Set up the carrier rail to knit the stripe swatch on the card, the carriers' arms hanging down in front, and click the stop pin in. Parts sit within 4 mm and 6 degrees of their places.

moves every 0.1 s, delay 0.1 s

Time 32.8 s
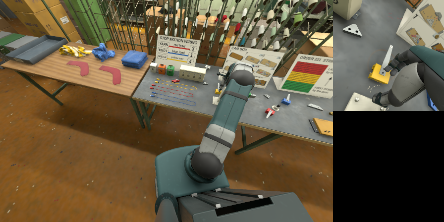C556 R614673427486595474545530584054t515512625i521581625m504582625e573580342

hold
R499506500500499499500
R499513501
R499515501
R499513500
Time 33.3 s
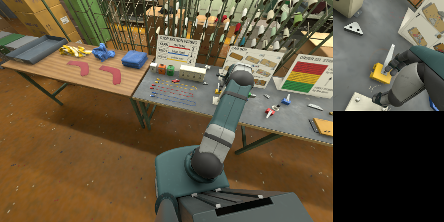C556 R614676427486596474545529585054t515512625i521581625m504582625e573581343

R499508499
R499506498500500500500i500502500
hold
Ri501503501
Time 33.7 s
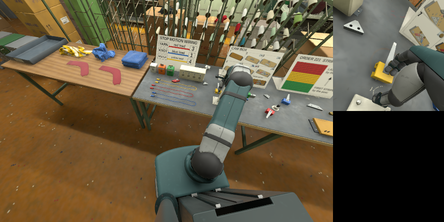C556 R614678427487596476545527585053t515512625i521579625m504582625e573582344

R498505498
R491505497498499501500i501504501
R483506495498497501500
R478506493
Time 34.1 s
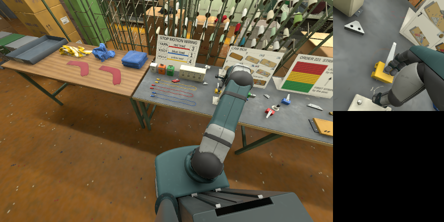C556 R611678427487596476544527585054t515512625i521580625m504582625e572580343

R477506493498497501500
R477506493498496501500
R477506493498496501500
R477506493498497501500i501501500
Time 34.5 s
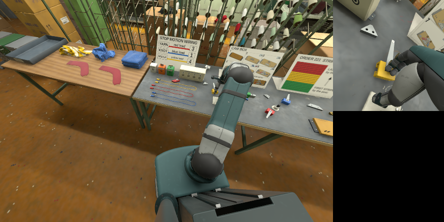C556 R604678425489596476541527587055t515512625i521582625m504582625e569575342

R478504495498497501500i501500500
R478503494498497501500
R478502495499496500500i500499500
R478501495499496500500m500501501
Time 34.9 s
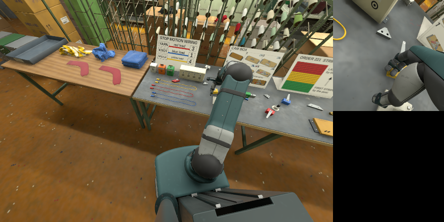C556 R595679422489596474537528589055t515512625i522583626m504580624e565571341

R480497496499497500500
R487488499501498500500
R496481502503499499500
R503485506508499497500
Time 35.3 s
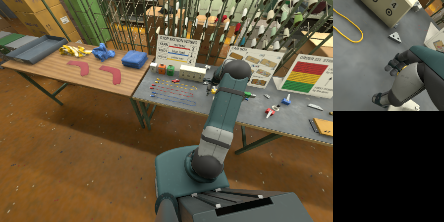C556 R587676421491596474533527591055t515512625i522582625m504582625e560566339

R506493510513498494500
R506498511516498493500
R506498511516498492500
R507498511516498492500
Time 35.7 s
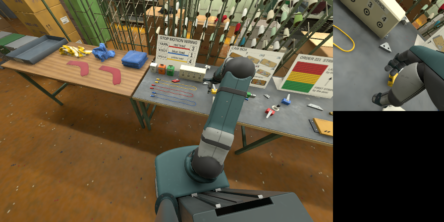C556 R589673425499600491532509594055t515512625i522582625m504582625e560563337

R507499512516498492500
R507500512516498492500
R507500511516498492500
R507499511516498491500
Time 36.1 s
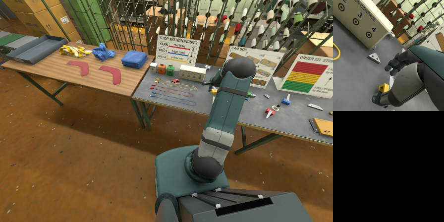C556 R593673431511598515529483594055t515512625i522582625m504582625e560563337

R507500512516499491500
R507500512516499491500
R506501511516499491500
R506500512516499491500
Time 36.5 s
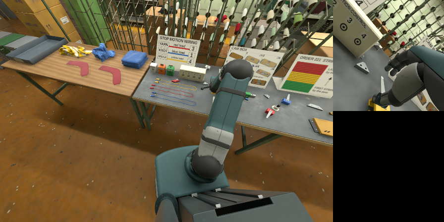C556 R597672438524588540521454586055t515512625i522582625m504582625e562569341

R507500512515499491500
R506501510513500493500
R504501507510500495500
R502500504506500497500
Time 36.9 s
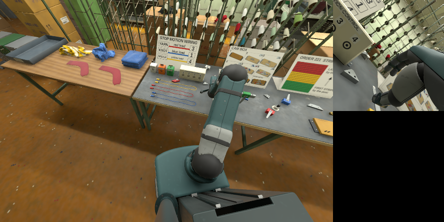C556 R599671443533576556515437576055t515512625i522582625m504582625e563576344

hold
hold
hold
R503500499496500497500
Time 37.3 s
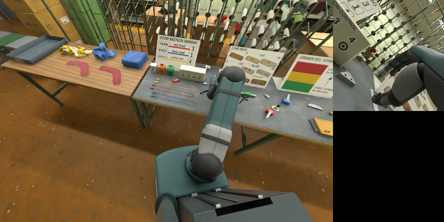C556 R600671444535572560513433573055t515512625i522582625m504582625e564578346

R506501498492499494500
R508501498489498492500
R510501497487498490500
R512500497486497489500
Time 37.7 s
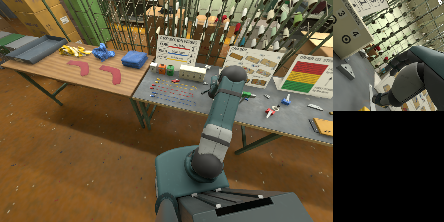C556 R603672443541576551506442581055t515512625i522582625m504582625e564575344

R511501497486497490500
R508507497489497493500
R506512498493498496500
R503514499
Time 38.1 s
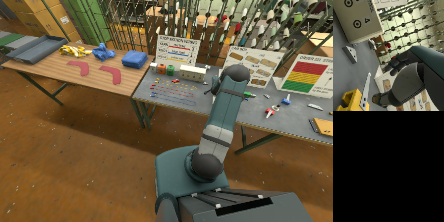C556 R607674441549578540495457590055t515512625i522582625m504582625e565575344

R501513500
R500508500
hold
hold
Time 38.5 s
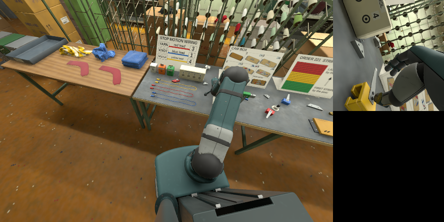C556 R608677441549578539494459591052t513515624i522582625m504582625e566577345

Rt504496500
Rt505495500
R498504501t505494501
R491504499t506493501
R483504497500498501500t506493501
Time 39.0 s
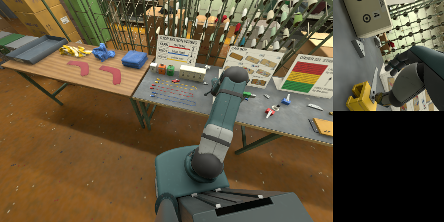C556 R608678441549578538494459591051t512516624i522582625m504582625e566577345

R479504495500497500500t508492501
R478504495500497500500
R478504495500497501500t509492500
R478504494t510492500
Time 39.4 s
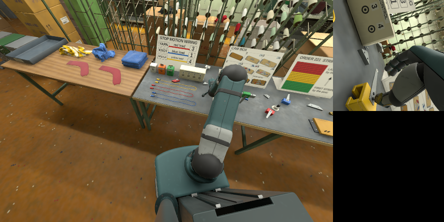C556 R601677440548578540491459591053t511514624i522582625m504582625e563575344

R477504495501497501500t511492500
R477505495501497501500t511493500
R478505495500497501500t511493500
R478505495500497501500t512493501
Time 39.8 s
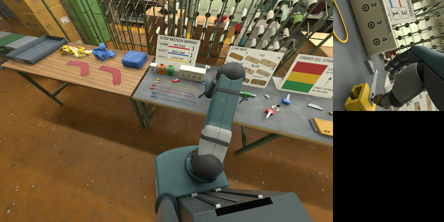C556 R592677438547577543487458590054t512512624i522582625m504582625e559572344

R477505495500497502500
R478504495500497502500t512493501
R485497497t512493500
R493489499502500502500t512494500
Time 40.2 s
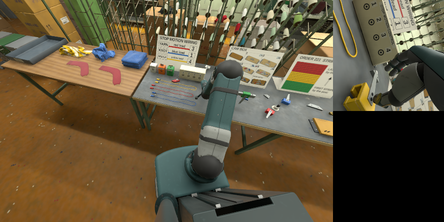C556 R582677435544578544482459590055t515512625i522582625m504581625e555569343

R498488501505502505500
R499491503509504508500t497502500
R500496504511504509500t492505500
R500498504511504510500t491505500
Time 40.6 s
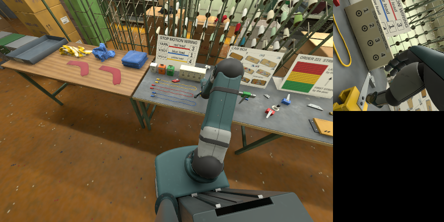C556 R581672436539577550490450586059t523508625i522582625m504582625e555568343

R500498503511504510500
R500498503511503510500t497502500
R500500503509503508500
R500500502507502506500
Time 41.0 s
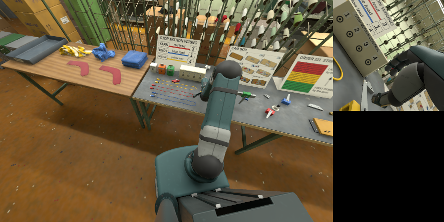C556 R580672438531574560503436577055t516512625i522582625m504582625e556572345

R500499501504501503500
hold
hold
R495500510500499500500
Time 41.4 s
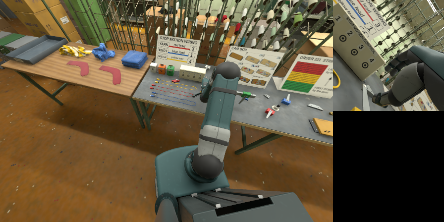C556 R580671438529572563506433574055t515512625i522582625m504582625e556573345

R489501520500497500500
R485504527500497500500
R484507529500496500500
R489512520
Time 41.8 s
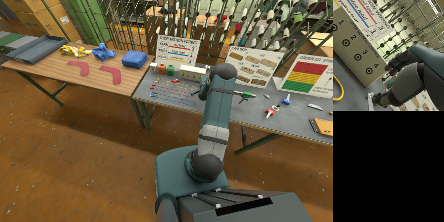C556 R577672446527572564504433574055t515512625i522582625m504582625e555576348

R497517508
R508512502498501501500
R519504503497503501500
R525500502496504501500
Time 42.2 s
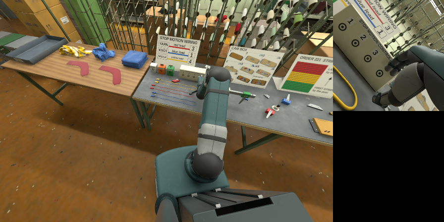C556 R577678451526574563504434575055t515512625i522582625m504582625e555583351

R528500500495504501500
R528500496495504501500
R528500493496505501500
R527501489496505502500
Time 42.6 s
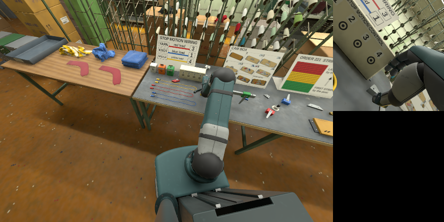C556 R587678451528577557509439579055t515512625i522582625m504582625e559582349

R525501486495505502500
R522500482495504502500
R520500479495504502500
R517501477494504502500
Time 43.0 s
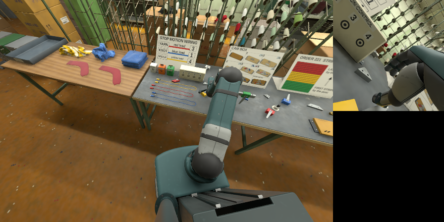C556 R598679445529582549516445582055t515512625i522582625m504582625e563579346

R514500475495503502500
R508501473495503502500
R504501473494502502500
R499501473494501502500
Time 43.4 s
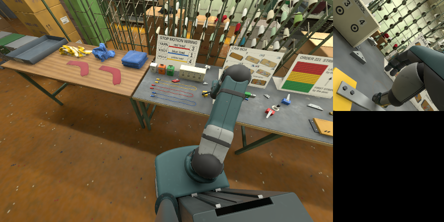C556 R603679432529587540522453585054t515512625i522582625m504582625e566572341

R495501473495501502500
R491501476495500502500
R489499481495500502500
R492489491496499501500
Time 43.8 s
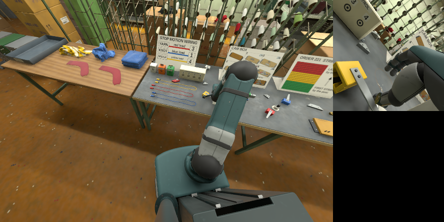C556 R600680421527590533524460588054t515512625i522582625m504581625e564565337

R496480499496498499500
R492486502492494497500
R485496501488491495500
R481501501486489494500
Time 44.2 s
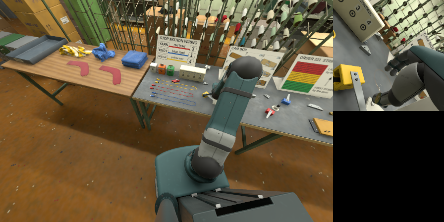C556 R596674420527593526518469593054t515512625i522582625m504582625e561560334

R481501501486488494500
R481502500487488494500
R481503500487487494500
R481502500487487494500
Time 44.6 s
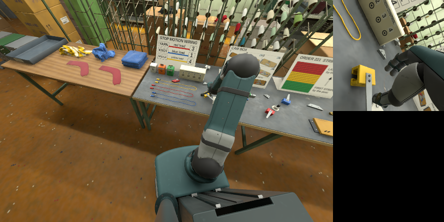C556 R589675419533594512498488599054t515512625i522582625m504581625e557558334

R481502500488487495500
R481503500488487495500
R481503500489486495500
R483502500490488496500
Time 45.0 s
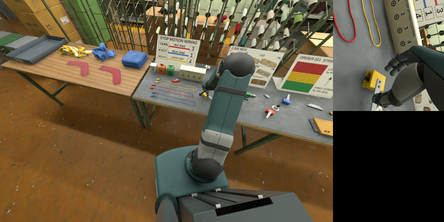C556 R582676419539592504480505598054t515512625i522582625m504582625e554558335

R487501500492490497500
R493501500
R497500500
R499500500500500500500
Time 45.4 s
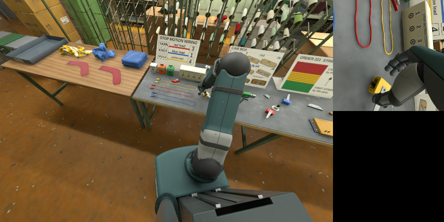C556 R577677418543590499467517593054t515512625i522582625m504582625e552559335

hold
hold
R505497501500504502500
R511493501501508504500
R517490501501512506500
